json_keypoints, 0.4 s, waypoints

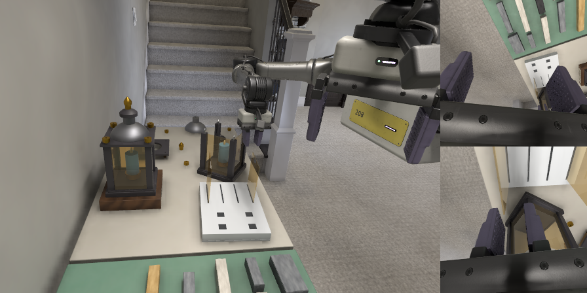R 396 -161 224, 0 0 -100, 100 -4 0, 28. L 498 383 483, 0 0 -100, 77 -64 0, 94. Base. Camera 741 629 603, -26 -86 -43, -96 26 7
{"right": {"points": [395.3, -160.6, 344.2, 371.8, -160.2, 224.2, 419.3, -162.1, 224.3]}, "left": {"points": [498.6, 382.7, 603.1, 541.8, 345.9, 483.0, 454.5, 419.3, 483.2]}, "base": [0.0, 0.0, 0.000]}

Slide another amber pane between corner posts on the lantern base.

{"right": {"points": [385.7, -141.6, 315.5, 362.5, -137.8, 195.5, 409.4, -145.4, 195.6]}, "left": {"points": [498.6, 382.4, 603.1, 541.7, 345.8, 482.9, 454.7, 419.6, 483.3]}, "base": [0.0, 0.1, 0.000]}
